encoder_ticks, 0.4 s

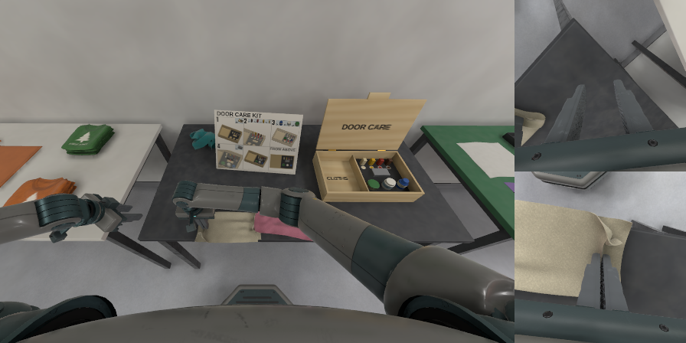R joints 47 -13 -86 76 46 -92 85, 425 223 19, 0 0 -100, -2 100 0, 2. L joints 29 89 -66 132 37 -50 28, 425 463 141, 42 0 -91, 53 82 24, 42. Torso joints 853. Base. Head 0 52. Camera 129 4 771, 61 0 -79, 0 -100 0
2585,1906,1074,2911,2568,1004,3015,2,2376,3057,1293,3549,2471,1481,2367,42,853,0,0,2048,2048,2639

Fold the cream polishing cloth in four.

2583,1905,1073,2907,2566,1008,3013,3,2376,3058,1293,3549,2471,1482,2366,42,853,0,0,2048,2048,2639
